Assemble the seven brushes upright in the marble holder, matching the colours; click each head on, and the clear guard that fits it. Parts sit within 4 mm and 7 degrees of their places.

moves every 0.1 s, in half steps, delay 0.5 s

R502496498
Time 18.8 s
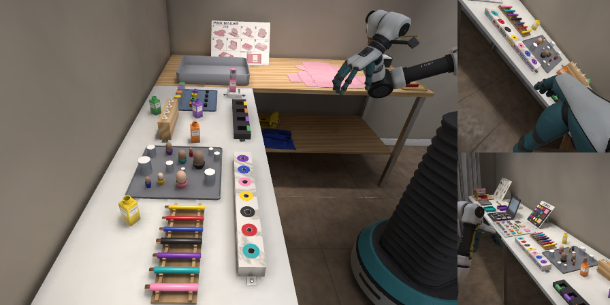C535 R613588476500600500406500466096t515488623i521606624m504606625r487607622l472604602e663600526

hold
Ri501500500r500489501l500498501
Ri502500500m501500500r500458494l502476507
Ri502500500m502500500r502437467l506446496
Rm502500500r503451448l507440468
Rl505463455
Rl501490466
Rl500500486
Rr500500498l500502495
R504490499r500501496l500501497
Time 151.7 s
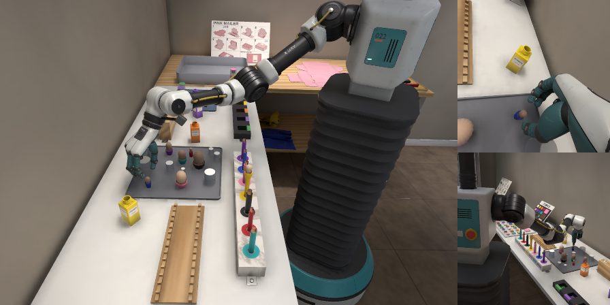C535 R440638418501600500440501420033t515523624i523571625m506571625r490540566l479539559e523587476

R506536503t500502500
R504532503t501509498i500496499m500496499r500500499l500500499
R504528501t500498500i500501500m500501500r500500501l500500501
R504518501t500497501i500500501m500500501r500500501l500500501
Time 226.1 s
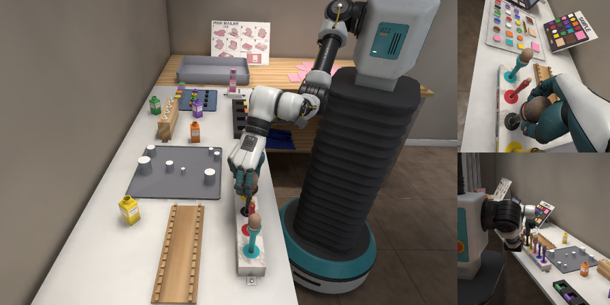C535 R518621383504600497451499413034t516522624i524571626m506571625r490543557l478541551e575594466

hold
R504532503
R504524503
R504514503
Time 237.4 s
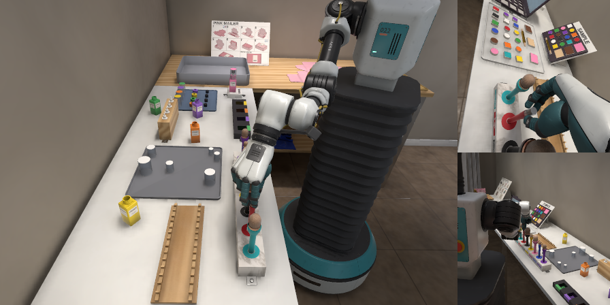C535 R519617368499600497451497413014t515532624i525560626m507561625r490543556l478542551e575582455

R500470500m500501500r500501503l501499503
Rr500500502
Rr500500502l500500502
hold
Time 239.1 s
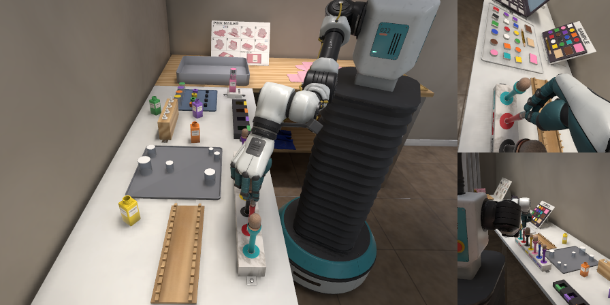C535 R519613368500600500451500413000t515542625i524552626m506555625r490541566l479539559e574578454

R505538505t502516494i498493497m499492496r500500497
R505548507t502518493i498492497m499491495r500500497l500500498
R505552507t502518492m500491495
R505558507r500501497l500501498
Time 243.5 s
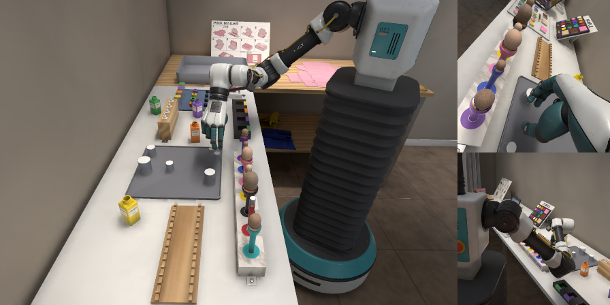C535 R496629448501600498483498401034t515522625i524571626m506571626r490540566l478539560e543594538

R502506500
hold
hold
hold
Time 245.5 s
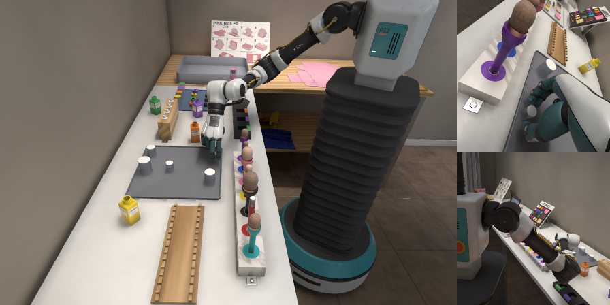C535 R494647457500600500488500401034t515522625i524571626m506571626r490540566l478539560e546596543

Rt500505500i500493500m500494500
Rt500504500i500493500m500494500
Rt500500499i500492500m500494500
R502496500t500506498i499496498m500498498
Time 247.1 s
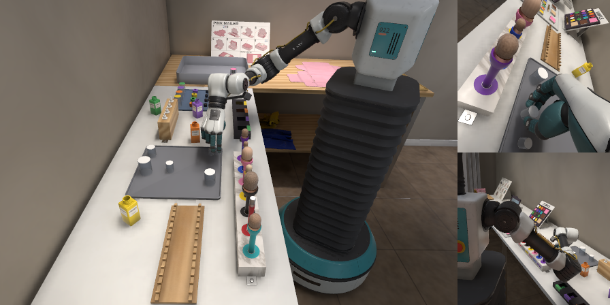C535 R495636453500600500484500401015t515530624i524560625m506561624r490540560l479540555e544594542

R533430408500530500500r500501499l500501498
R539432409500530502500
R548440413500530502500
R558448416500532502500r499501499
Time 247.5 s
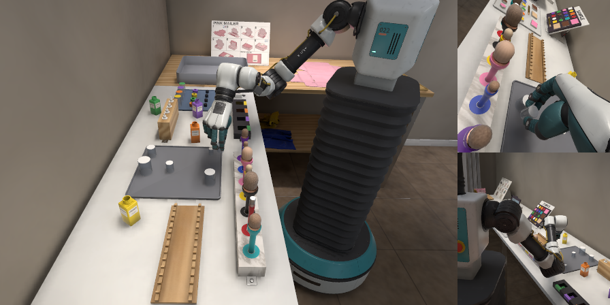C535 R499620432499600498464498407015t515531624i524560626m506561625r490541558l479541552e551604514

R563466425502528500500
R560488439502524500500
R540512464500516500500
R521524483500508502500
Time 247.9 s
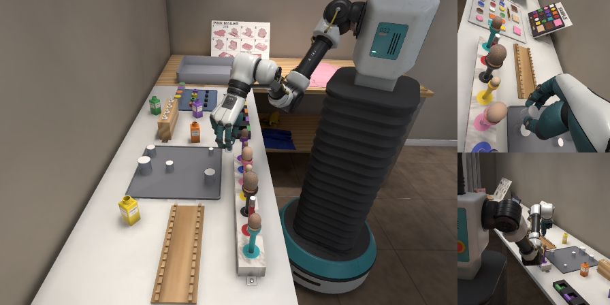C535 R507607413499600498444497417015t515531624i524560626m506561625r490542557l478542551e564603485

R507520497
hold
hold
hold
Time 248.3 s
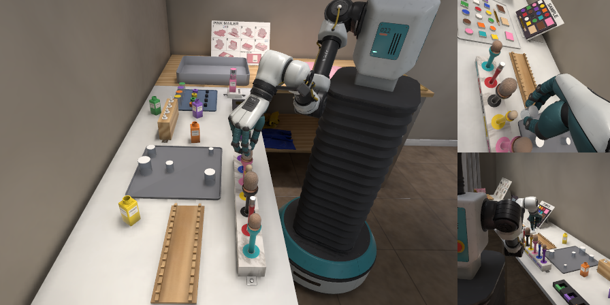C535 R518604400499600499431498428015t515531624i524560626m506561625r490543556l478542550e578599469

hold
hold
hold
R504498503
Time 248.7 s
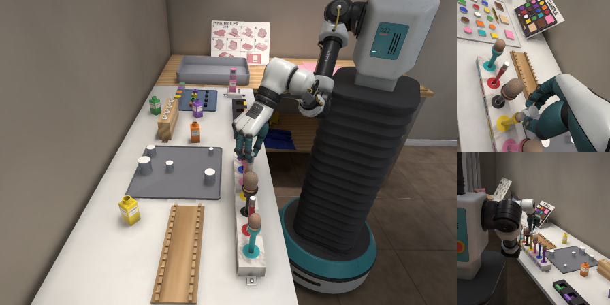C535 R518607400498600499430498428015t515531624i524560626m506561625r490543556l478542550e580600470

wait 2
Ri498491497m500494498
hold
R502498500
R502510500500500498500
R500522500498500498500
R500526500
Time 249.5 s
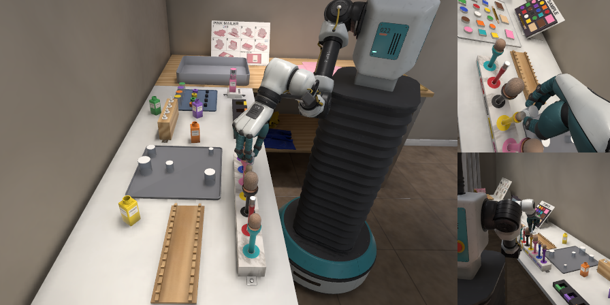C535 R519607400498600499430498428015t515531624i524560626m506561625r490543556l478542550e580600470

R502522500
R504518501
R504516501
R504508501
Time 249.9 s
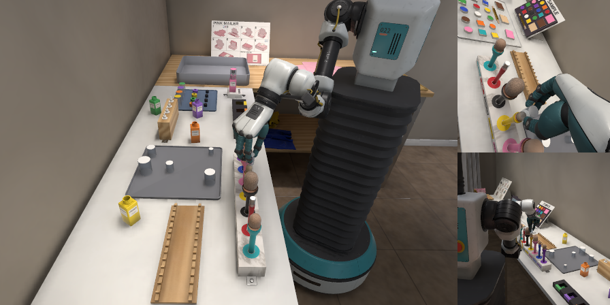C535 R519609400499600499430499428015t515531624i524560626m506562625r490543556l478542550e580601471

hold
hold
R502498500t502510498i499493498m500496499
Rt501503499i499498499m500498499
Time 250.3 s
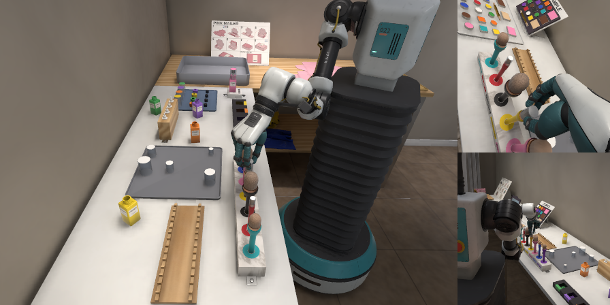C535 R518614400499600498430498428015t515531624i524560626m506562625r490543556l478542550e580602472

Rt500499500i500501500m500501500
Rt500497500i500503500m500503500
Rt500497500i500504500m500504500
hold
Rt500501500i500504500r500499502l500499502
Rt500501500r500499504l500499503
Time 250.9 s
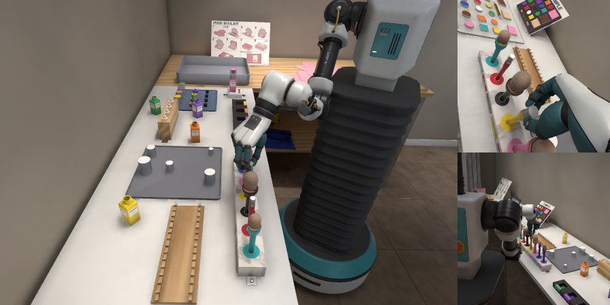C535 R518615400499600498430498428016t515530624i524560626m506562625r490543556l478542550e581603473

R504492501r501497505l501498506
R504478501502500498500r500499506l500499503
R502466500504500499500
R502472502i500499500r500501503l500500502
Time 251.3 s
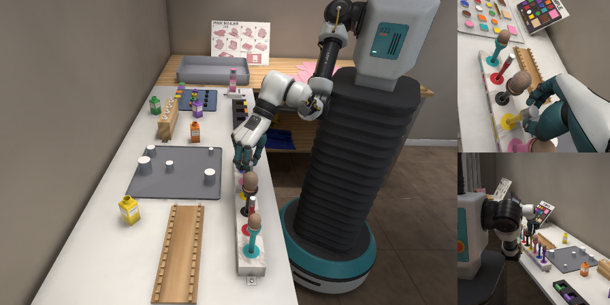C535 R518616400499600498430498428024t515526624i524565626m506566625r490543556l478542551e581603473

Rr500500502
Rr500500502
R502496500l500500502
hold
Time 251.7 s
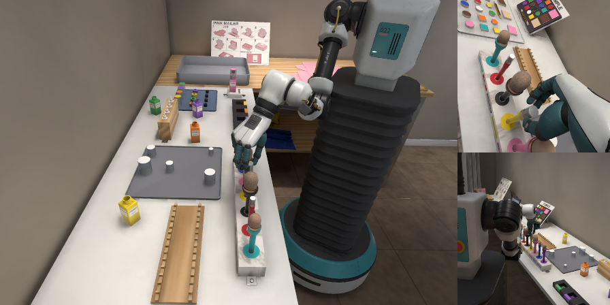C535 R518613400500600499430499428024t515527624i524567626m506566625r490540563l478540556e580601471

Rt500505500i500494500m500495500l501499502
hold
Ri500493499m500495500
Rt500504500i500493499m500495500
Rt500504500m500495500
Rt500504500i500496500m500495500
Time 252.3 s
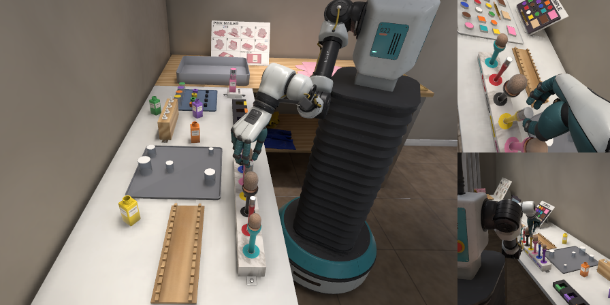C535 R518611400500600500430500428024t515527624i524566626m506566625r490541566l478540559e580601471

Rt500504500i499496500m500495500
Ri499496500m500499500
Rt500505498i499499499m500498498
Rt501511496i499497498m500494497r500500498l500500498
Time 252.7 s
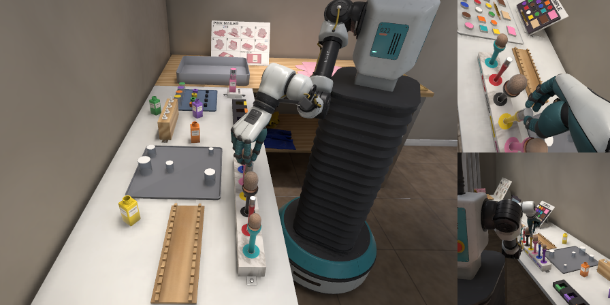C535 R518611400500600500430500428011t515533624i524558625m506560625r490541566l479539560e579601471

Rt502518493i498494497m499491495r500500497l501500497
Rt502519493i498493497r500500497
Rr500500497l501501497
Rt501515494i499494497m500492496r500500497
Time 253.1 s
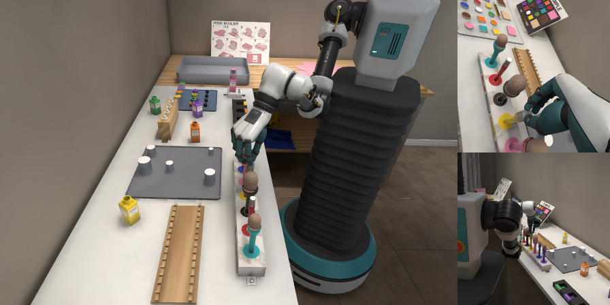C535 R518611400500600500430500428004t515535625i524553625m506556626r490541566l479539560e579601471

R502502500t501512496i499495498m501493497r500500497l500500498
R502510500r500500497l500500498
R504518503t501513496l500500498
R504526503t501515495i499493498m499492497r500501497l500501498
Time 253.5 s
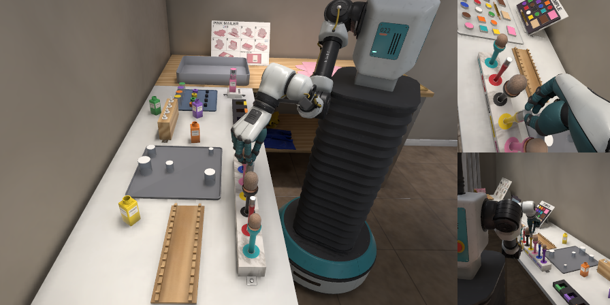C535 R518611400500600500430500428004t515536624i523554625m505556625r490540563l479539557e579601471

R504532503t501517494i498493497m499491496l500501498
R506540503t501518493i498493497
R506546503r500501499l500501499
R506550503
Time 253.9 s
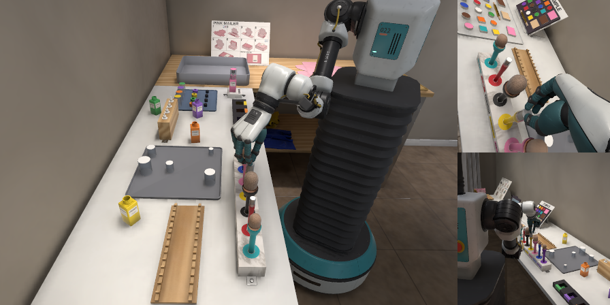C535 R518611400499600499430499429004t516536624i523554625m506556625r490540559l479540554e580601471

R506552503
Rr499501499
R506544503
R504532503
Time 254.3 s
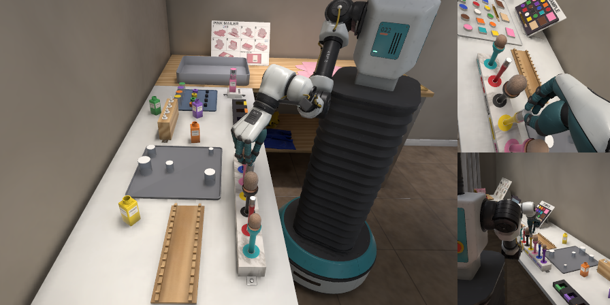C535 R518612400499600497430497429003t516536624i523554625m506555625r490541557l479541552e580602472

R504520503
R502510502
R504500501
R504494501
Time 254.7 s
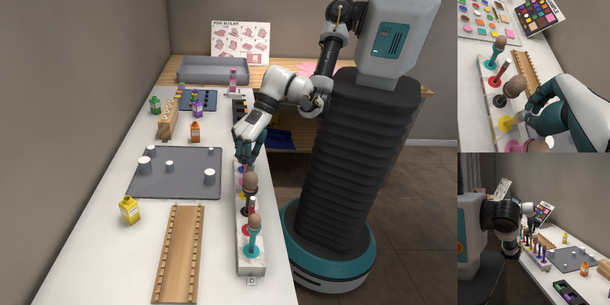C535 R518612400498600497430497429003t516536624i523554625m506555625r490542556l478541551e580602472

R504490501
R504490503500500500500t501515495i499494498m500493496
Rt501512496i499495498m500494497
hold
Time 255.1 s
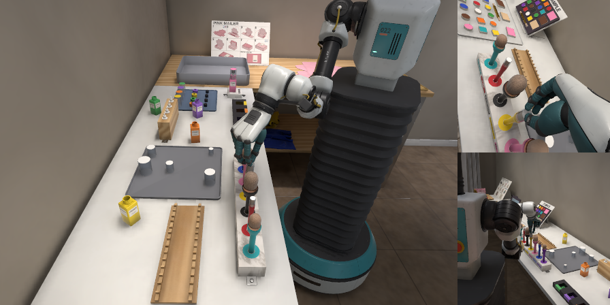C535 R518612400500600499430499429003t515536624i523554625m506555625r490543556l478541551e579601471

hold
R502498500
R502500500t500506498i500500499m500499498r500500502l500500501
Rt500495500i501509501m500508500r500499504l501497503
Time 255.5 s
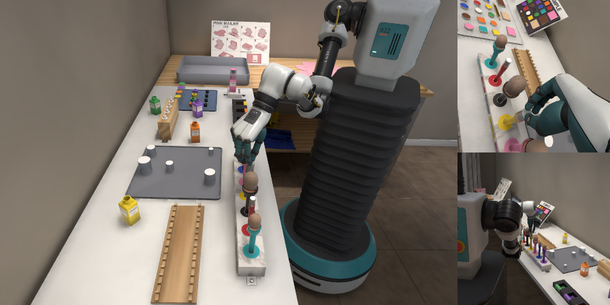C535 R518611400500600499430500428003t515536624i524554625m506556626r490543556l478541551e579601471

R502492502t499488501i501513501m500514500r500499506l501498507
R499474506500498500500t499486501i500514501r500499504
R490458515498494500500l500500504
R469462540498484498500r500500502
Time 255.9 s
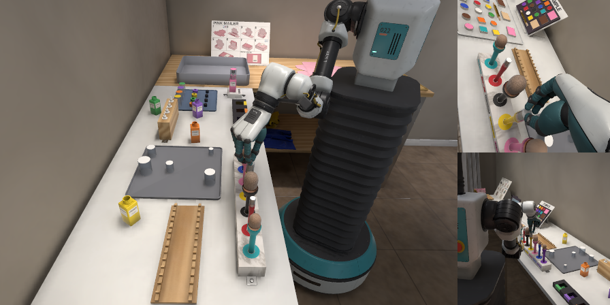C535 R518611400500600499430500428004t516537624i524554625m506556625r490542557l478541551e579601471

R451478567498472498500l500500502
R442502586498466498500r500500502
R445522592498464500500r500500502
R451538593498464500500
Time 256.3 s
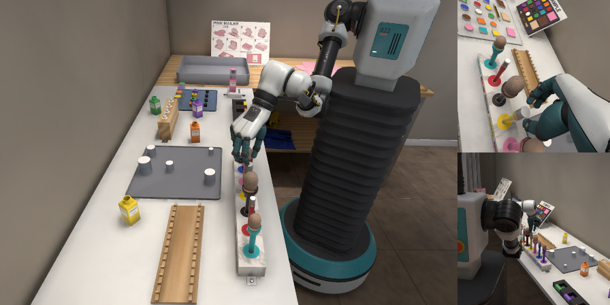C535 R517607401500600499431500427030t515524624i524569626m506570625r490541562l479539558e577600471

R456544594500466500500r500499501
R462548597500466500500
R466550598500466500500
R470550597500468500500
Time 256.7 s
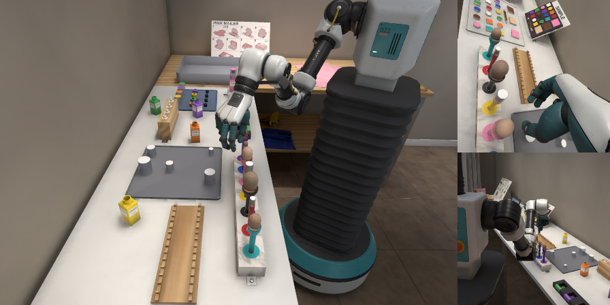C535 R505607417502600499449500414032t515523624i524570626m506570626r490541565l478539560e559602489

R470552598500470500500
R474554599500472500500
R479558596500474500500
R483558580500478502500
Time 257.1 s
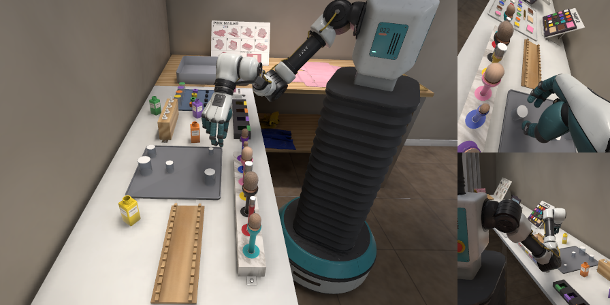C535 R497617436501600499472500404032t515523624i524570626m506570626r490540566l478539560e545599519

R488558565500482502500
R496550540500490500500
R501540518500496500500
R503522505
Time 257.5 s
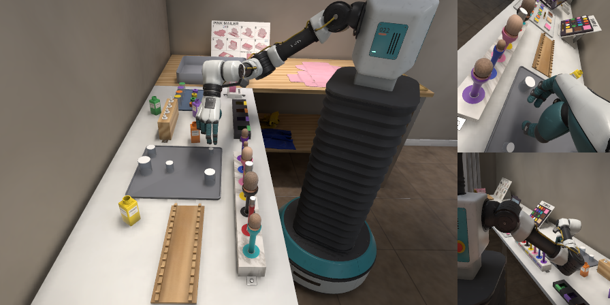C535 R490629456501600500492500400032t515523624i524570626m506570626r490540566l478539560e538586544

hold
hold
hold
hold
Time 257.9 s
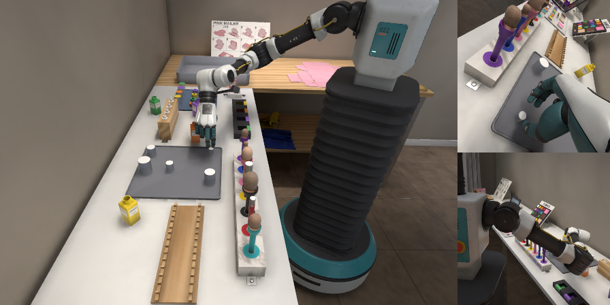C535 R488639465500600500500500400032t515523624i524570626m506570626r490540566l478539560e537582550

hold
R500498498
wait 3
R504510501t501503499i500497499m500498499l501500499
R504526501t501508499i499495499m500496499r500500498l501500498
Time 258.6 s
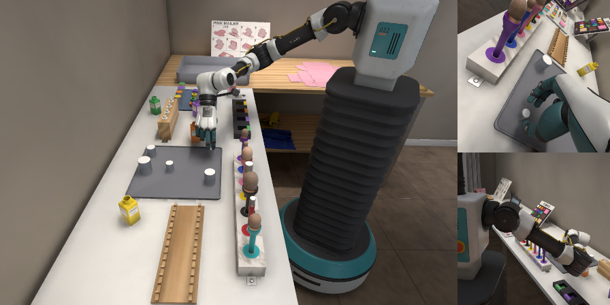C535 R488641466500600500500500400032t515523624i524570626m506570626r490540566l478539560e538584550

R504530501t500502500i500498500m500499500r501500500l501500500
R502524498502498500500t500505499i500498499m500498499r500500499l500500499
R502512498t500497501i500502501m500502501r500500501l500500501
hold
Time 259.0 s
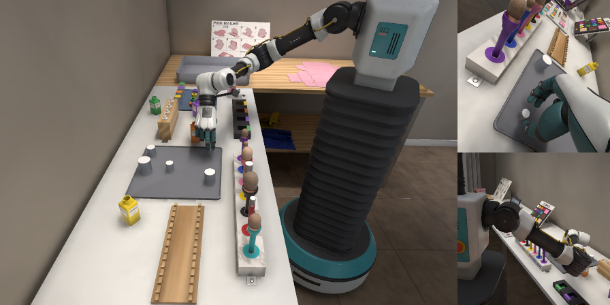C535 R488642466500600500500500400032t515523624i524570626m506570625r490540566l478539560e539584549

Ri500502501
hold
hold
Rt500506500i500494500m500494500
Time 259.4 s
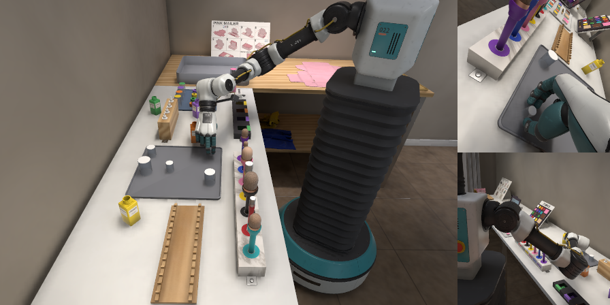C535 R488648466500600500501500400023t515529623i524566625m506567624r490540565l479539559e541588547

hold
Rt500506500i500493500m500494500
Rt500505500i500493500m500494500
Rt500505500i500493500m500494500
Rt500500499m500496499
Rt500507498i499497498l500500499
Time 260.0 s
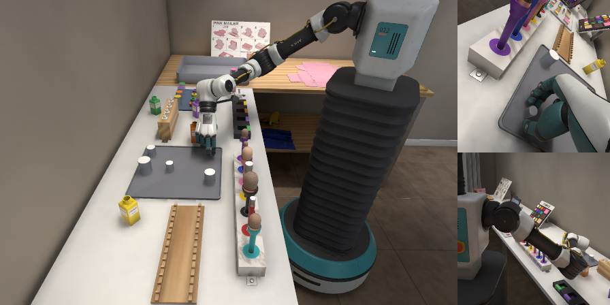C535 R489648466500600500501500400023t515528625i524566626m506566626r490540566l479539560e541589546

Rt501513495i499496497m500496497r500500497l500500497
Rt502518494i499494497m500495497l501500497
Rt502515495m500494497r500500497
R502488500t501513496m500492497r500500497l501501498
